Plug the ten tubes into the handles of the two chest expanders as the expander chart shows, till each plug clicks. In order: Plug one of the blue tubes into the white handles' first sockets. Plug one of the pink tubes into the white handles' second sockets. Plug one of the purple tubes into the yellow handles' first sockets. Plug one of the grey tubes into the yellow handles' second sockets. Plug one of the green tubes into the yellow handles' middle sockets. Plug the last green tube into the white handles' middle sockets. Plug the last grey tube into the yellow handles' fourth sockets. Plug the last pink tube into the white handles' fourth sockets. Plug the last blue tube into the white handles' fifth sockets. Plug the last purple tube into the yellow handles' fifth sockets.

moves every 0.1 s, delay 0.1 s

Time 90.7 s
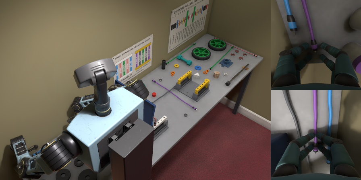C543 R407856542497600497434500575001t518491632i519508632m481511630r481487630e475766529 L337855467497600496567500426028t519519631i519474631m481482631r481518631e381771412

L517486514504499495500
L517490514504499495500i500502500
L514493511503500496500
L509496506
hold
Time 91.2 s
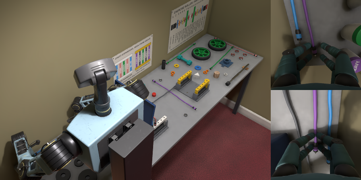C543 R407856542497600497434500575001t518491632i519508632m481511630r481487630e475766529 L342850472502600501567499426022t519519631i519480631m481482631r481519631e382772411

hold
hold
L500501501501498500500t500501500i500499500m500498500r500501500
L499503502501495500500
L499507503501491500500
L498510504501489500500
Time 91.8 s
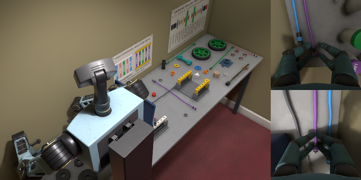C543 R407856542497600497434500575001t518491632i519508632m481511630r481487630e475766529 L344850474503600503569500427023t519520631i519480631m481480631r481519631e382772411

L499513504501490500500
L499514502500493500500
L500511501500496500500
L500508500
hold
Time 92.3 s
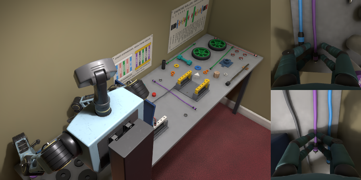C543 R407856542497600497434500575001t518491632i519508632m481511630r481487630e475766529 L343856475504600504577500437024t519520631i519480631m481480631r481520631e383771416

L501502500
hold
Lt500496500i500505500m500504500r500496500
hold
Lt500496500
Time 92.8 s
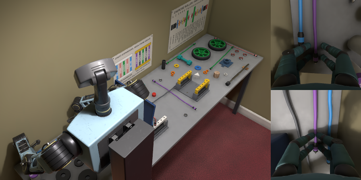C543 R407856542497600497434500575001t518491632i519508632m481511630r481487630e475766528 L343856475503600503578500437023t519519631i519480631m481480630r481520631e383771417

Lt500496500i500505500m500504500r500496500
Lt500496500i500505500r500496500
Lt500496500m500504500r500496500
Lt500496500i500505500r500501500
Lt500496500i500505500m500504500r500501500
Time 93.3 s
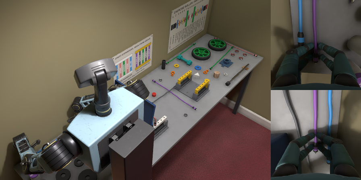C543 R407856542497600497434500575001t518491632i519508632m481511630r481487630e475766528 L343856475503600503578499437008t519512631i519488631m481485631r481518631e383771418

Lt500496500i500505500
Lt500495500i500506500m500499501
Lt500494499i500507499r500501500
Lt500497499i500505499
Lt500488494i500518491m500514494r500485495
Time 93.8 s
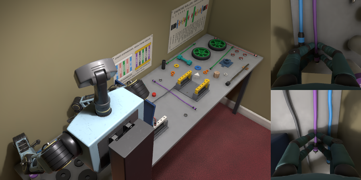C543 R407856542497600497434500575001t518491632i519508632m481511630r481487630e475766528 L343856475503600503578500437004t519510632i519490632m481487631r481519631e383771418

Lt500478488i500531481m500528485r500471487
L502502498500500500500t500471481i500540469m500536475r500463477
Lt500472482i500539470m500534476r500465478
hold
hold
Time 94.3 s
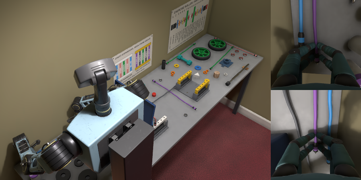C543 R407856542497600497434500575001t518491632i519508632m481511630r481487630e475766528 L343857475503600504578500437001t519509632i519492632m481491630r481515630e384771417

R502496500 L501496499
R502490500 L501490498
R502478500 L501478498
R501467499500500501500 L501468497501500500500
R501460497499500501500 L503460498504500500500
